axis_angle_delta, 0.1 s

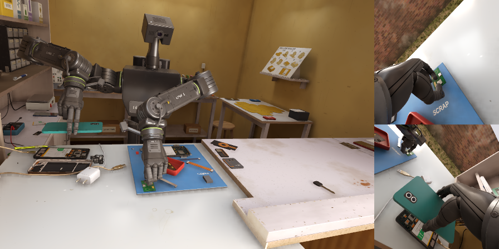R 519 -239 103, 2 -8 -100, 99 14 1, 72, tips 12 -3 105, 20 82 105, 5 82 106, -9 36 47, -19 35 43. L 680 -9 9, 0 0 -100, -99 -15 0, 5, tips 15 -27 91, 15 -52 92, 6 -37 62, -8 -34 55, -18 -33 50. Base. Camera 1260 -37 375, -93 19 -31, 16 98 12

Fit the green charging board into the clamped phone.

right position: 0.0 0.0 0.0; rotation: -0.93 -0.37 0.06 0.1; gripper: 5.7; thumb: 0.3 3.5 -0.2; index: -0.1 -1.8 0.2; middle: 0.0 -1.8 -0.1; ring: 0.0 0.0 0.0; little: 0.1 -0.1 0.0
left position: 0.0 0.0 -0.4; rotation: -0.57 -0.80 -0.18 0.1; gripper: 0.5; thumb: 0.0 0.0 0.0; index: 0.0 0.0 0.0; middle: 0.0 0.0 0.0; ring: 0.0 0.0 0.0; little: 0.1 0.0 0.0
base: 0.0 0.0 0.0
